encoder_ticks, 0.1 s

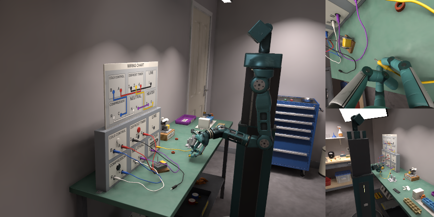R joints 90 -16 119 -116 48 -63, 219 -348 897, 44 -47 -77, -52 56 -64, 21, tips 0 29 106, 12 7 152, -12 7 152. Torso joints 711. Base. Camera 1639 91 1504, -89 -40 -21, -42 91 3
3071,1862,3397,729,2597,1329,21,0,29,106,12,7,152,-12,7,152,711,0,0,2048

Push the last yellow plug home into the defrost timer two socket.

3046,1873,3397,753,2549,1296,6,0,29,106,-1,1,145,1,0,145,711,0,0,2048
